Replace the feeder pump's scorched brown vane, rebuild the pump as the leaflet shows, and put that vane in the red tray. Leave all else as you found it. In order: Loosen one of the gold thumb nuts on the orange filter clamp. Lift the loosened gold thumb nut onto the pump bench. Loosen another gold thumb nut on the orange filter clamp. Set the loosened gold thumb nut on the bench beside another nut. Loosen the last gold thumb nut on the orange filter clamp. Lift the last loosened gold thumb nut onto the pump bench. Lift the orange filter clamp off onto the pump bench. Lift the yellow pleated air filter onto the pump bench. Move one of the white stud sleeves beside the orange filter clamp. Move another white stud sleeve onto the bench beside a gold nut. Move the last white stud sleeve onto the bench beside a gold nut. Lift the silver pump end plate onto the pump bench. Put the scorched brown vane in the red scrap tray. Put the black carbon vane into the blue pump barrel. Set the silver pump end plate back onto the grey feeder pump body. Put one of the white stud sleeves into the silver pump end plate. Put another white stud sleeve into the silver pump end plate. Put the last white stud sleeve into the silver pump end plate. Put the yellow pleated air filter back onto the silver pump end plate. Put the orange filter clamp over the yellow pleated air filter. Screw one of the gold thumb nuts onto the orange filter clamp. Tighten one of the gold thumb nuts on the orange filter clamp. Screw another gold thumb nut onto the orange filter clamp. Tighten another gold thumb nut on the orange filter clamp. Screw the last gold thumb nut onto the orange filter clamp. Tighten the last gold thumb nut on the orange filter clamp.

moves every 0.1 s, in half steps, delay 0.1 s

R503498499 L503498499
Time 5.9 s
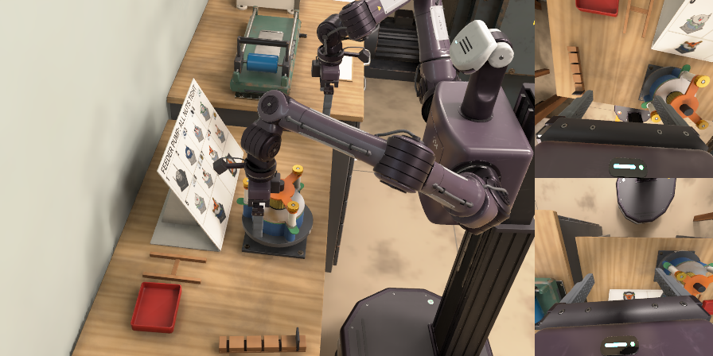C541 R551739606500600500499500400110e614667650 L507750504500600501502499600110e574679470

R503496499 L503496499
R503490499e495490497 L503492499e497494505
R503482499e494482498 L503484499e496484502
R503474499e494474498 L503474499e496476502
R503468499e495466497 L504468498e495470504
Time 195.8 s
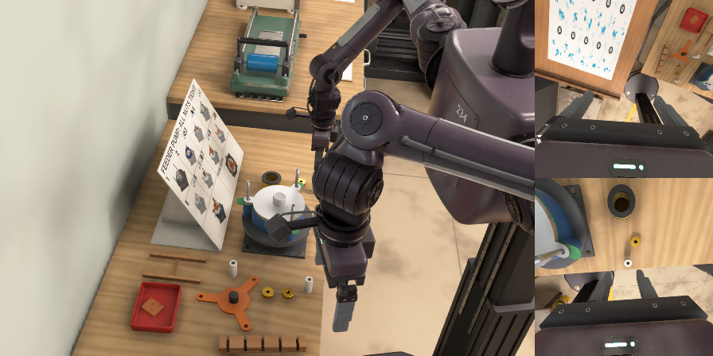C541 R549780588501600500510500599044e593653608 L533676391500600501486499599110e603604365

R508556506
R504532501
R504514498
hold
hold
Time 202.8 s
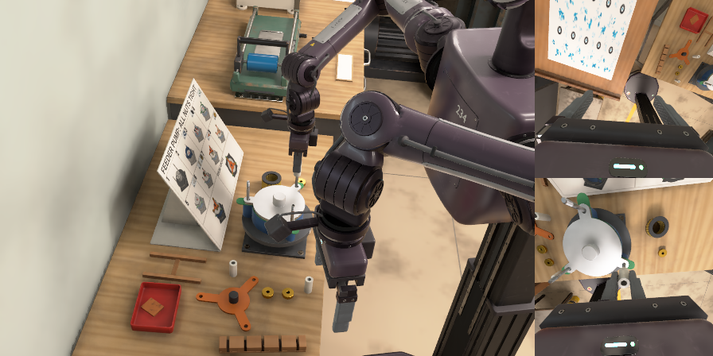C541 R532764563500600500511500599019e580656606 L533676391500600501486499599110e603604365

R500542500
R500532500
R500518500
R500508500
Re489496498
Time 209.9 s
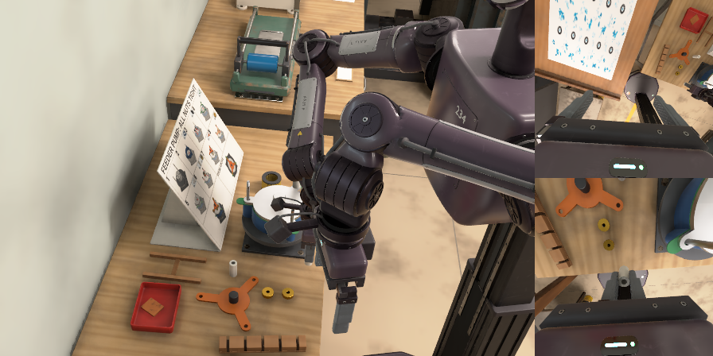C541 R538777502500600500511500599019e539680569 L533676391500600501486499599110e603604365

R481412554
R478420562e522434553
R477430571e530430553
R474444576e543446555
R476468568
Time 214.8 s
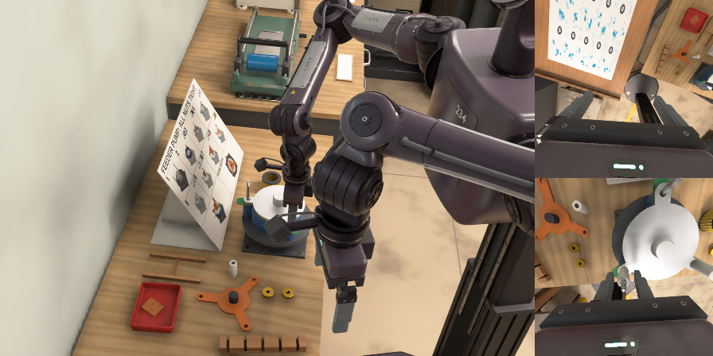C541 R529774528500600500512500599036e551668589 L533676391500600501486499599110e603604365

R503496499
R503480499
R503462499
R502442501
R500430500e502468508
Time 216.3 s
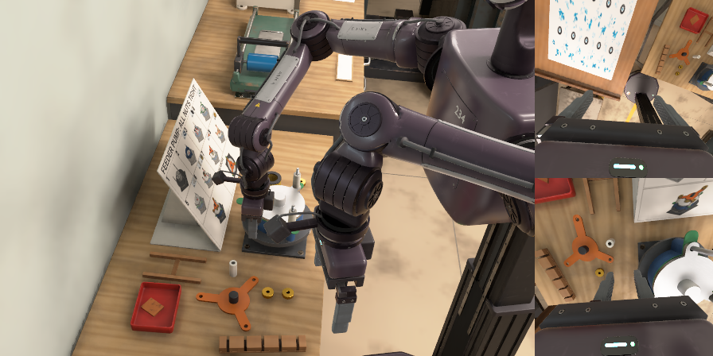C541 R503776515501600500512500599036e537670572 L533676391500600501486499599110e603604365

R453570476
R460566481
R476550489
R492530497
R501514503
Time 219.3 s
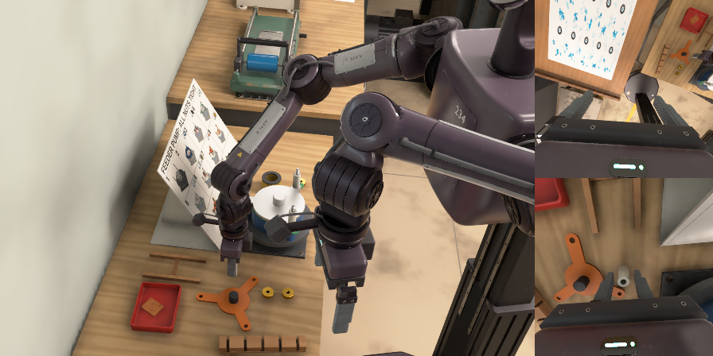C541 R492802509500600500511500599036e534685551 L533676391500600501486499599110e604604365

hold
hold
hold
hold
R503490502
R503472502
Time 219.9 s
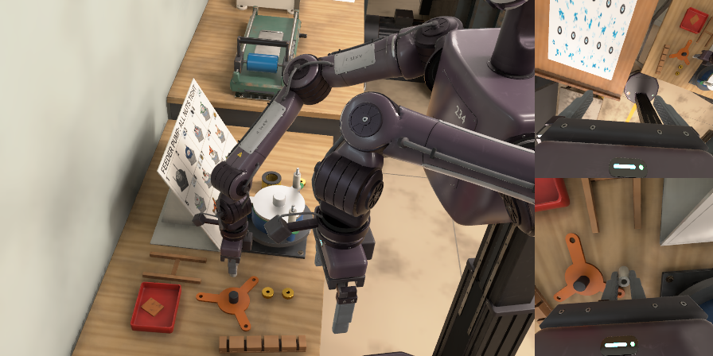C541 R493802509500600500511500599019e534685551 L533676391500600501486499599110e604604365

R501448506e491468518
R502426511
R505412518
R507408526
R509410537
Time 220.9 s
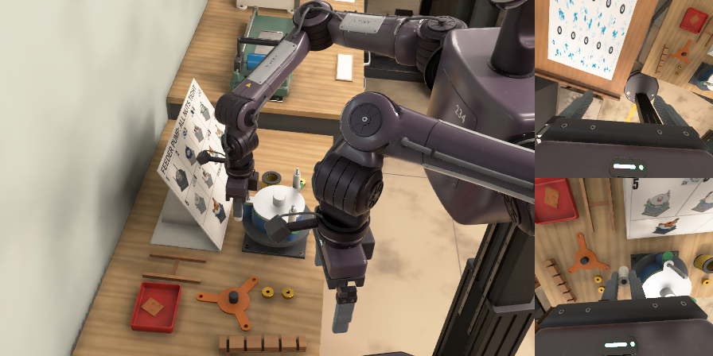C541 R495763525499600500511500599019e539664577 L533676391500600501486499599110e603604365

R518450582
R518464582
R514484569
R511504548e523490520
R507518526
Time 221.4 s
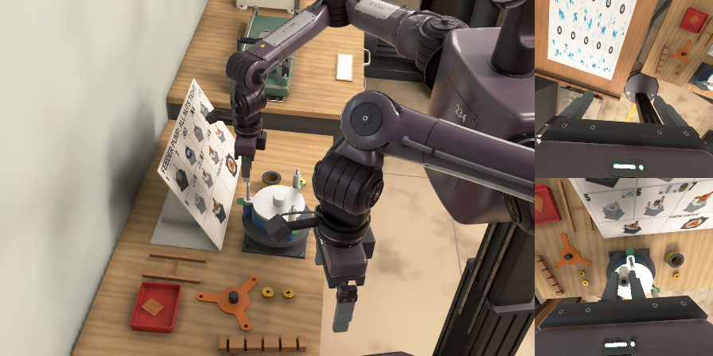C541 R499752546500600500511500599019e552658591 L533676391500600501486499599110e603604365

R503520509
R504516501
R503508499
hold
R503498499
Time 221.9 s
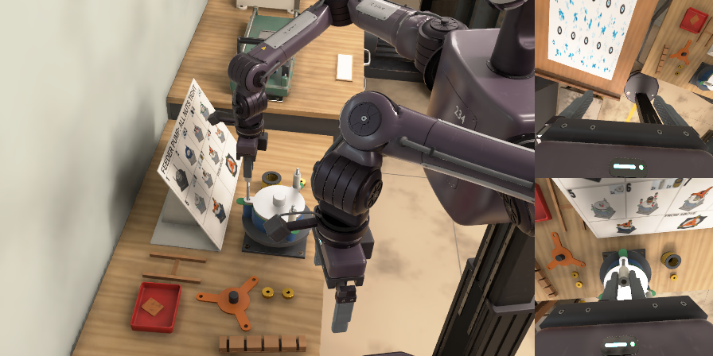C541 R500756550500600500511500599019e553658592 L533676391500600501486499599110e603604365

hold
hold
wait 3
R501498498
hold
hold
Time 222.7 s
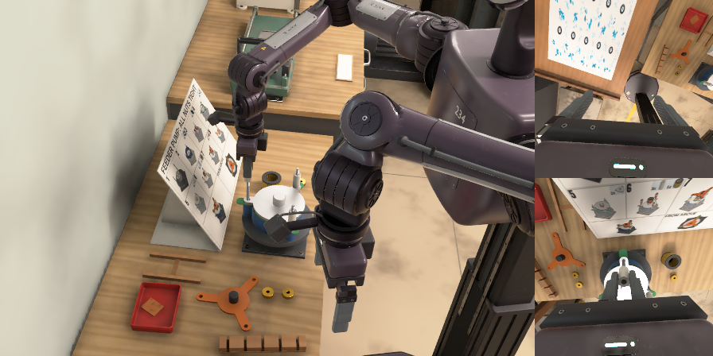C541 R500756549500600500511500599019e553658592 L533676391500600501486499599110e603604365

R503498499
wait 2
R504500501
R506504499
R506512499
R503516499
R502518501
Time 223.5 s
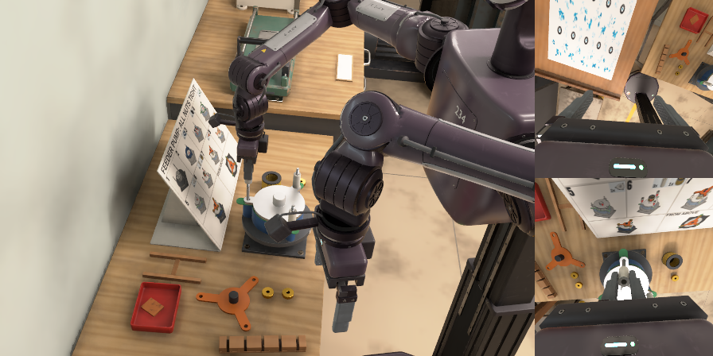C541 R500758549500600500511500599019e553658592 L533676391500600501486499599110e603604365

R503518499
R503516499
R503510499
R503504499
hold
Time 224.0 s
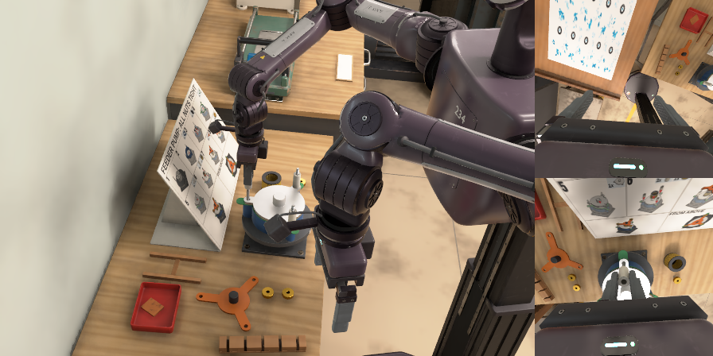C541 R500763549500600500511500599019e552660591 L533676391500600501486499599110e603604365

hold
R503514499
R503530499
R503538499
R503540499
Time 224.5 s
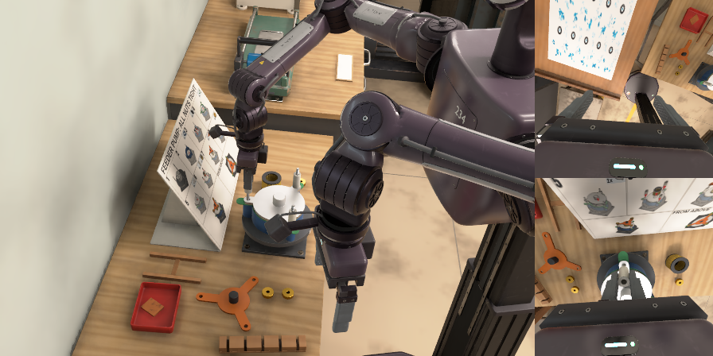C541 R500767549500600500511500599019e551661590 L533676391500600501486499599110e603604365

R503532499
R502520501
hold
R503502499
hold
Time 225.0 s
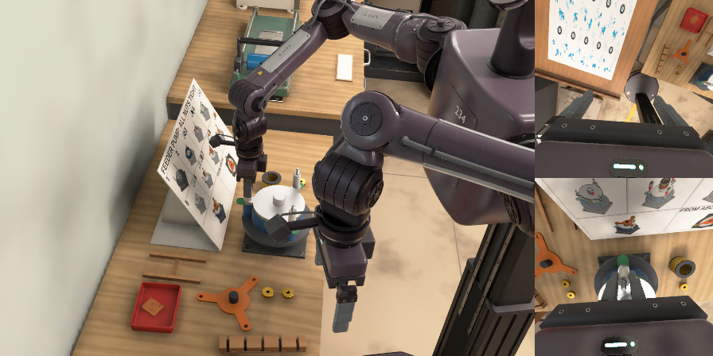C541 R500773549500600500511500599019e550664588 L533676391500600501486499599110e603604365

hold
R503502499500500500540
R503502499500500500540
R503502499500500500540
R503502499500500500540
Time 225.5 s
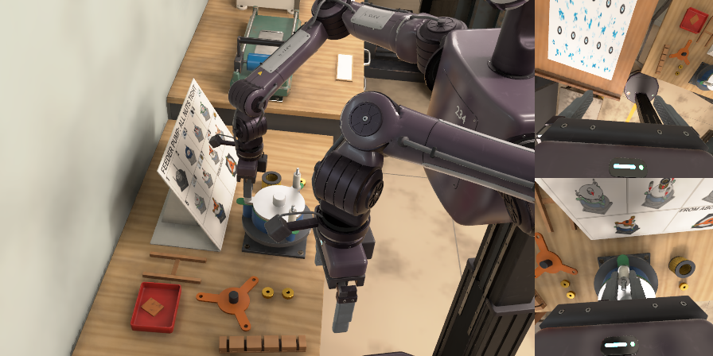C541 R500773549500600500511500599021e550664588 L533676391500600501486499599110e603604365

R503500499500500500540
R503496499500500500529
hold
hold
hold
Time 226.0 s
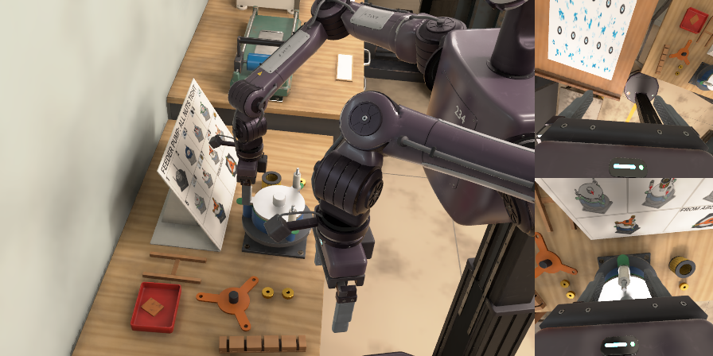C541 R500774549500600501511499599072e550664588 L533676391500600501486499599110e603604365

hold
R502496501
R502480501
R503460499
R503442499
R504432505
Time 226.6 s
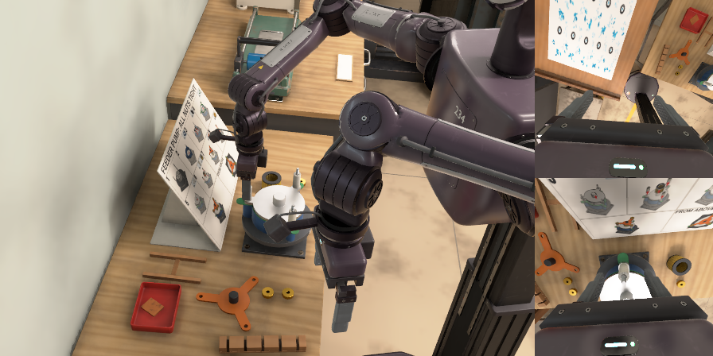C541 R500768549500600500511500599072e551663590 L533676391500600501486499599110e603604365

R510442521
R520462542
R528486567
R533506587
R538526595
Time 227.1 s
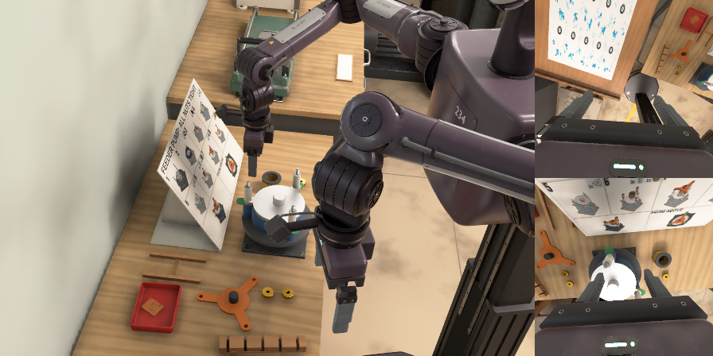C541 R505758561500600501511500599072e560658597 L533676391500600501486499599110e603604365

R537540589
R536552584
R531562576
R527574564e498508499
R524582554
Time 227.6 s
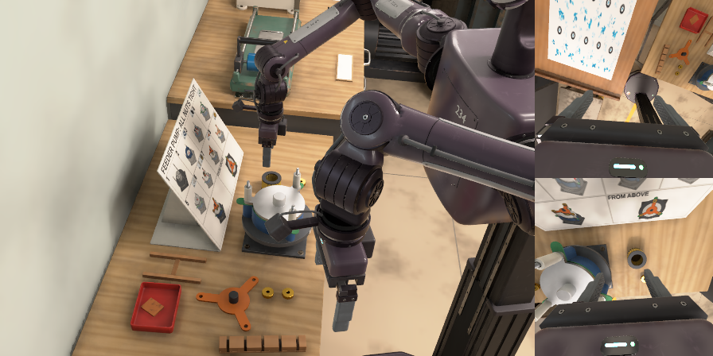C541 R514772585500600500511500599072e572659603 L533676391500600501486499599110e603604365

R515584536
R512582522
R506560509499500502500
R504536501
R504516498
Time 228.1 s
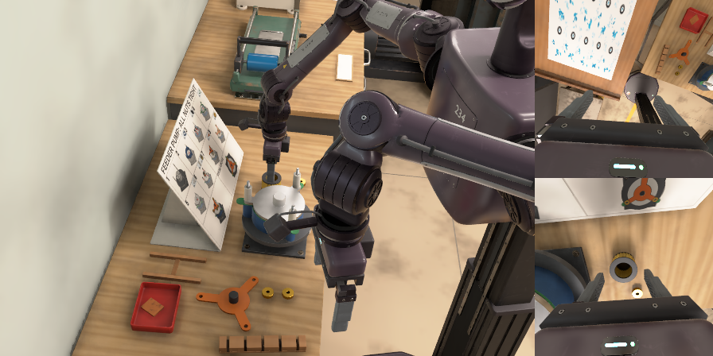C541 R517793592500600500511500599072e566665599 L533676391500600501486500599110e603604365

hold
hold
hold
hold
R501508498
R501520498
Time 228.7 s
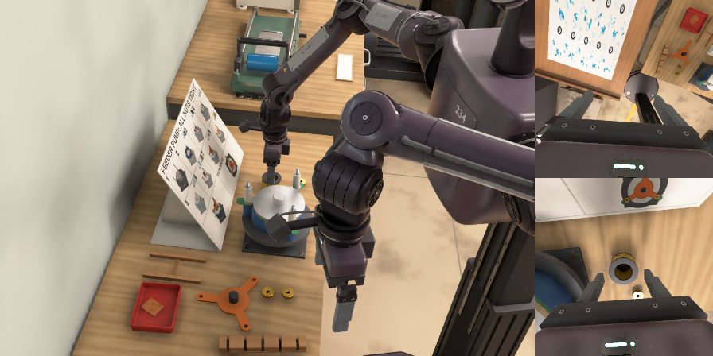C541 R517794592500600500511500599072e565666598 L533676391500600501486499599110e603604365

R503528499
R503530499
R501524498
R502516497
hold
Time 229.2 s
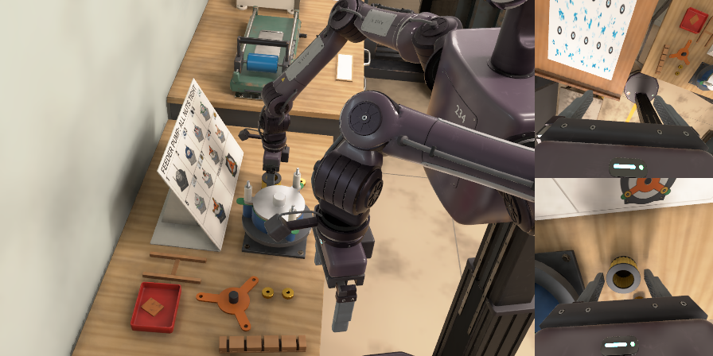C541 R517801592500600500511500599072e562671595 L533676391500600501486500599110e603604365

hold
hold
R503498499500500500496
hold
R501498498500500500496
R501498498
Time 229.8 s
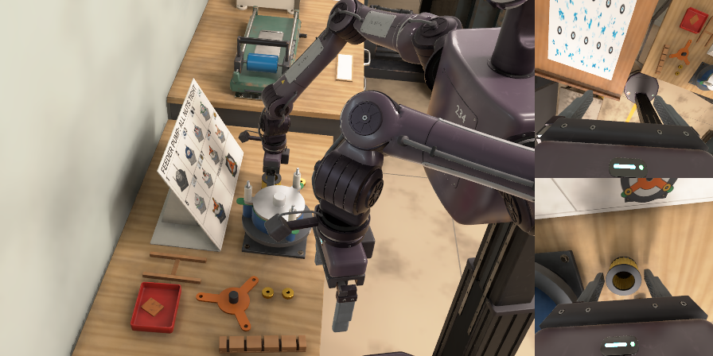C541 R517802592500600500511500599072e561671595 L533676391500600501486499599110e603604365

R501498498502500501496
hold
R503498499500500500496
hold
hold
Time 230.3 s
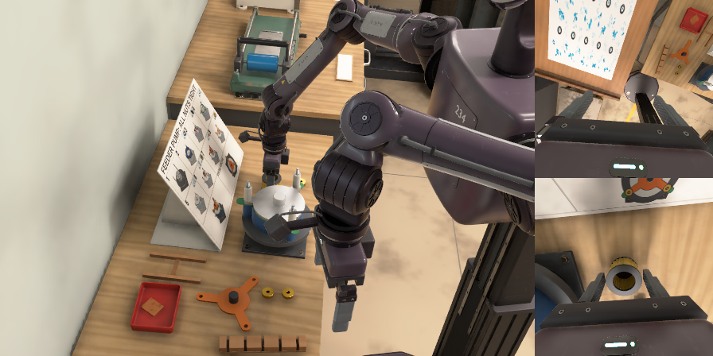C541 R517802592500600500511500599067e561671595 L533676391500600501486500599110e603604365

R501498498500500500496
hold
R503498499500500500496
hold
R503498499500500500496
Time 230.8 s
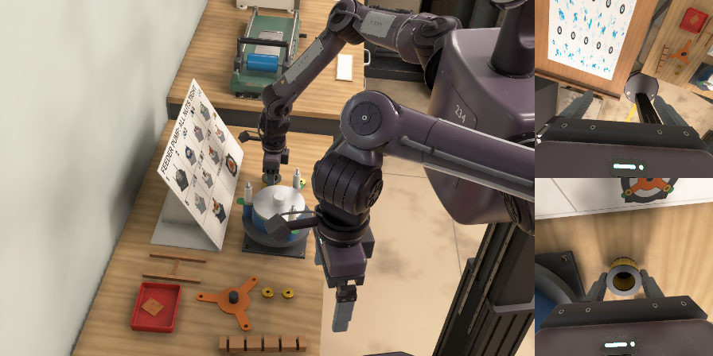C541 R517802592500600500511500599057e561671595 L533676391500600501486500599110e603604365

hold
R501498498500500500496
R501488498500500500505
R502470497
R503444495
R502418489
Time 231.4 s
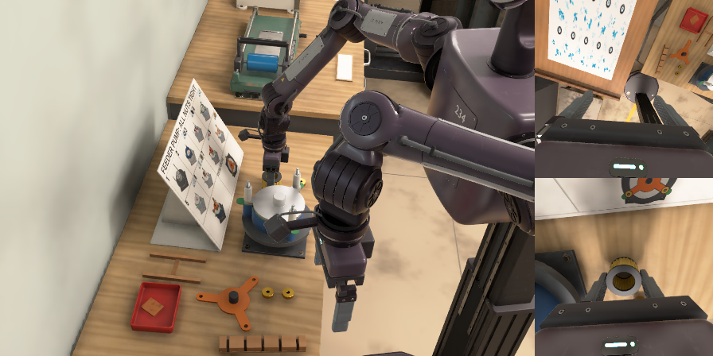C541 R517800592500600500511500599057e562670596 L533676391500600501486500599110e603604365

R504404479
R506402466
R507406454
R505412441
R508420431
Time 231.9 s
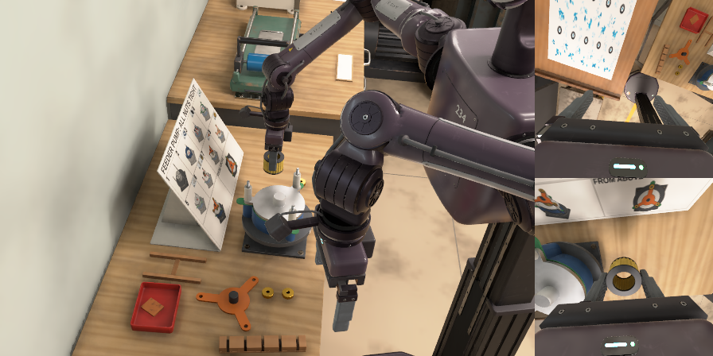C541 R518775585499600500511500599057e574659603 L533676391500600500486500599110e603604365

R509428422
R508440412
R510454406e463496487
R510474406e453496483
R510498413
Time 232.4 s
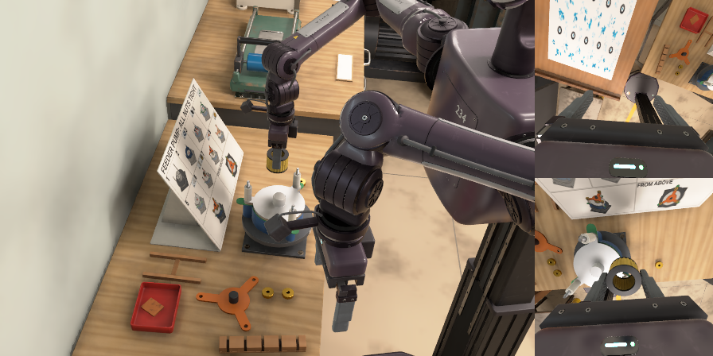C541 R519757563500600500511500599057e573656603 L533676391500600500486500599110e603604365

R509522432
R504538457
R504542479
R504534493
R503520499
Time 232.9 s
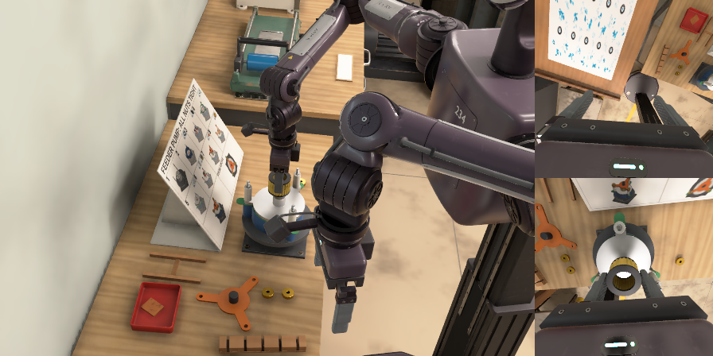C541 R520763547500600500511500599057e562659598 L533676391500600501486499599110e603604365

R502508501
hold
R503498499
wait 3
R502500501
R503506499
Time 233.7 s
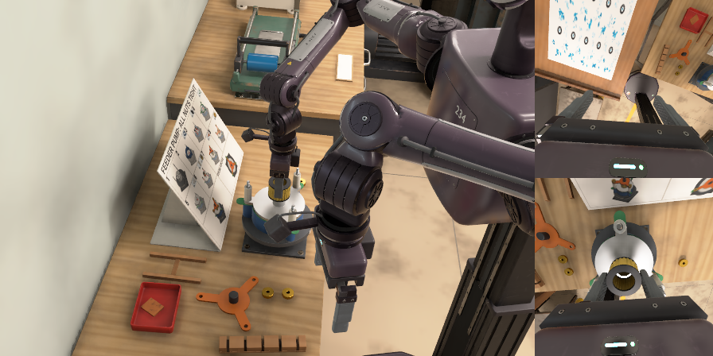C541 R521766547500600500511500599057e561660597 L533676391500600501486499599110e603604365

R503512499
R503508499
hold
hold
R502512501
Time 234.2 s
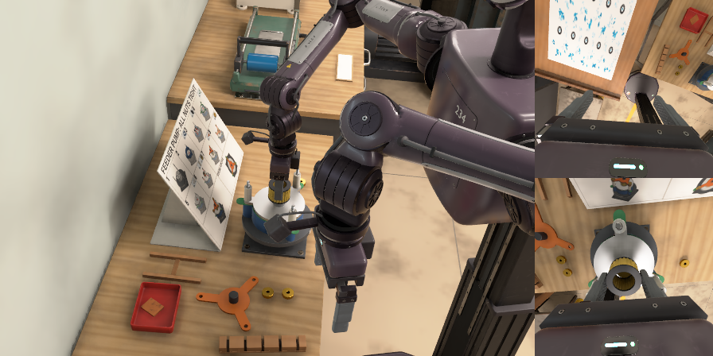C541 R521768547500600500511500599057e561661597 L533676391500600501486499599110e603604365

R502524501
R501524498
R501516498
hold
R502500501
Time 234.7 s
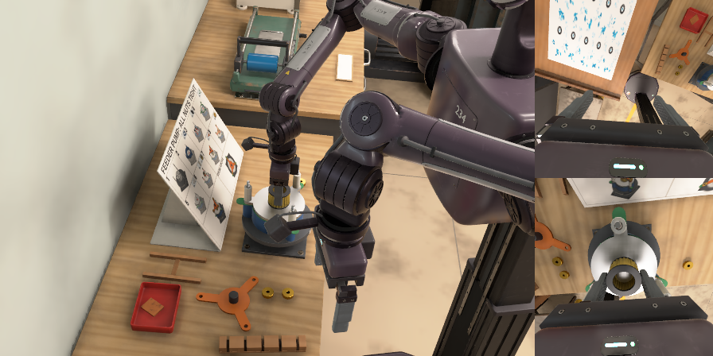C541 R521773547500600500511500599057e559663596 L533676391500600501486499599110e603604365

hold
hold
R503500499502500501514
R503500499502500501511
hold
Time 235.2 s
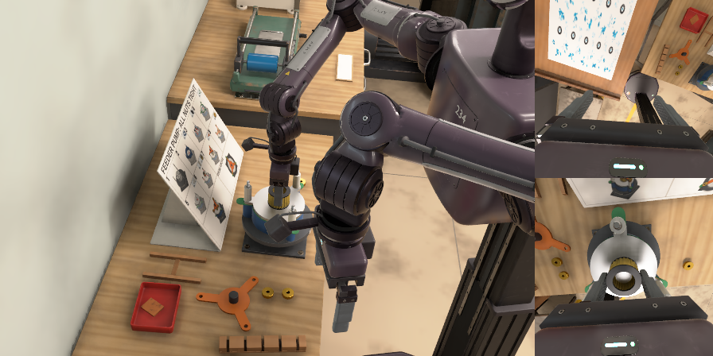C541 R521773547500600500511500599057e559663596 L533676391500600501486499599110e603604365

hold
hold
hold
R503494499
R503480499
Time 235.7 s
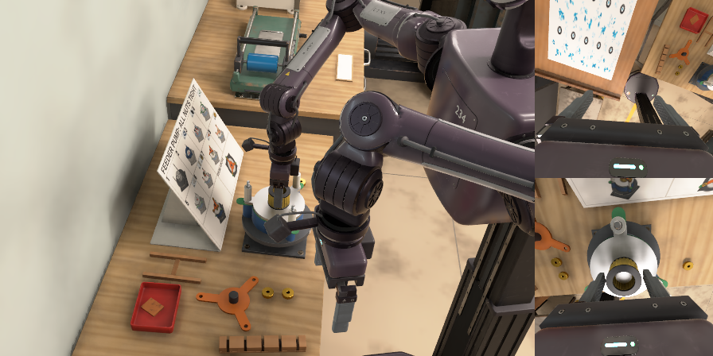C541 R521774547500600501511500599068e559663596 L533676391500600501486499599110e603604365

R500462500
R497450493
R496448485
R485460461
R476480438
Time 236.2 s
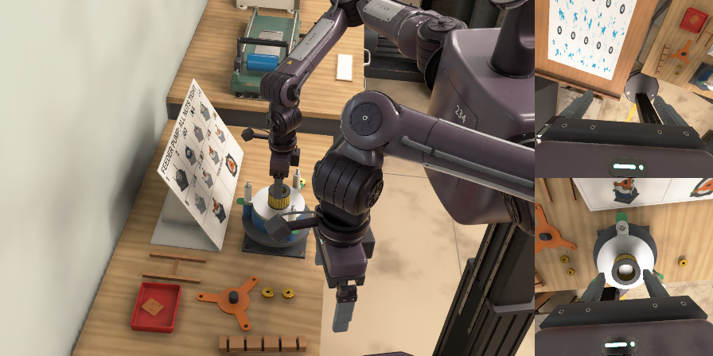C541 R520763545499600500511500599068e561660597 L533676391500600501486499599110e603604365

R465500422e428506445
R462516412
R462526410
R464534414
R464540416
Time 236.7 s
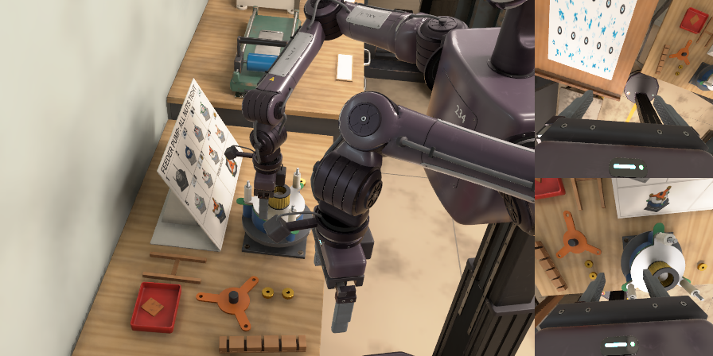C541 R510765524500600501511499599068e543663582 L533676391500600501486500599110e603604365

R468544419
R468548421
R469554424
R468560429
R470564432
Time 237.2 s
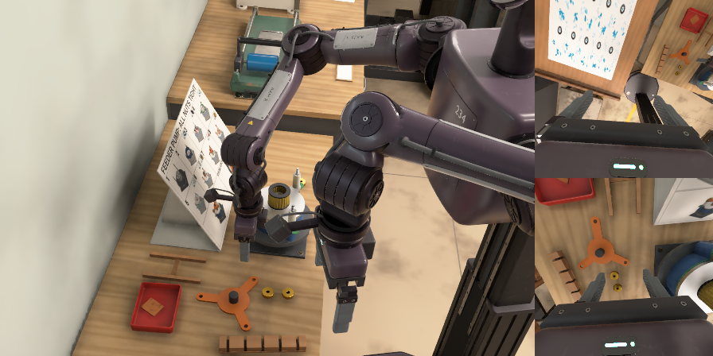C541 R500778501500600501511499599068e531673558 L533676391500600501486499599110e603604365

R478568447
R483566460
R492550480
R498532496
R501516503
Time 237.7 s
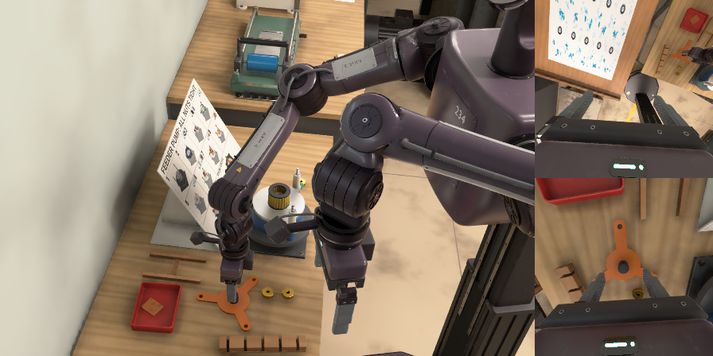C541 R494796487500600501511499599068e531684536 L533676390500600501486499599110e604604365

hold
hold
hold
hold
hold
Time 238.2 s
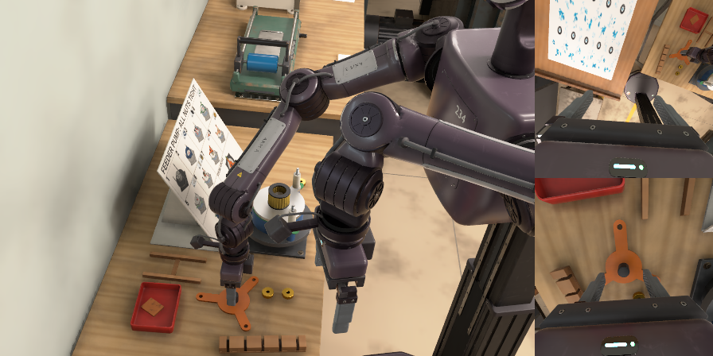C541 R494798488500600501511499599068e532685535 L533676391500600501486499599110e604604365

R502498504
R503498507
hold
hold
hold
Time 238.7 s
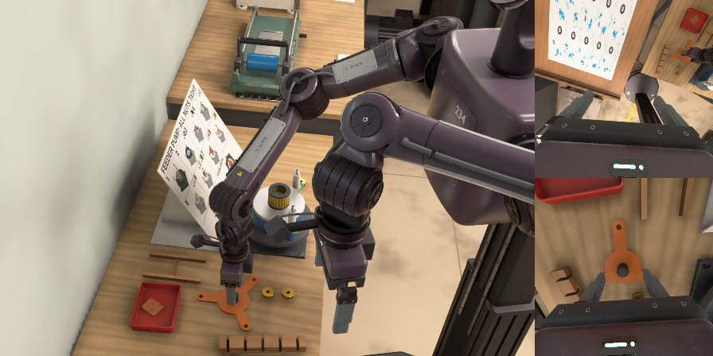C541 R494798488500600501511499599068e532685536 L533676391500600501486499599110e604604365

R502516501498500499496
R502534501
R502534501500500500496
R502526501499500502500
R503514502499500502496
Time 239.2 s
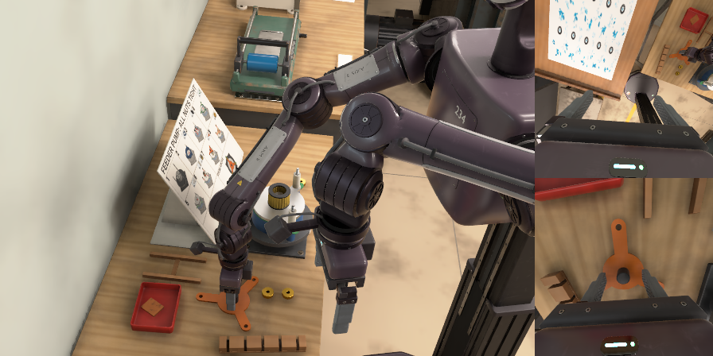C541 R494805488500600500511500599064e533688532 L533676391500600501486499599110e604604365

hold
R502498504500500500496
hold
R502498501500500500496
hold
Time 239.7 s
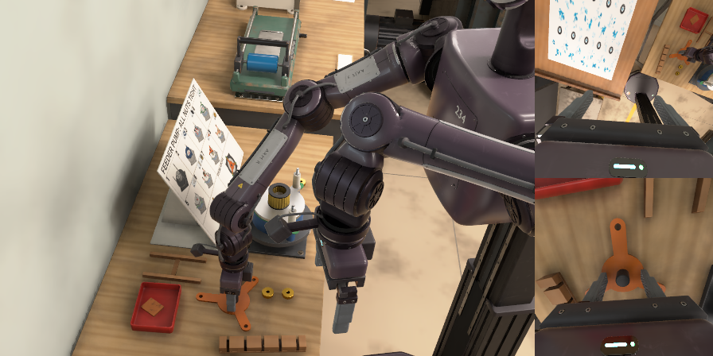C541 R494806488500600500511500599060e534690531 L533676391500600501486499599110e604604365

R503498502500500500496
hold
R502498504499500502496
hold
R502498501500500500496
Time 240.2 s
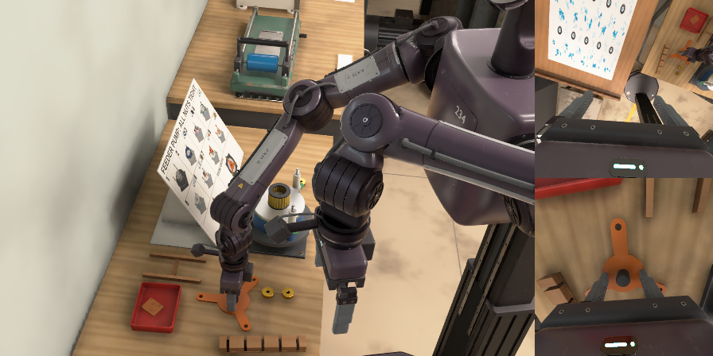C541 R494806488500600500511500599056e534690531 L533676391500600501486499599110e604604365

hold
R503498502
R503498502500500500496
hold
R503498502500500500496
hold
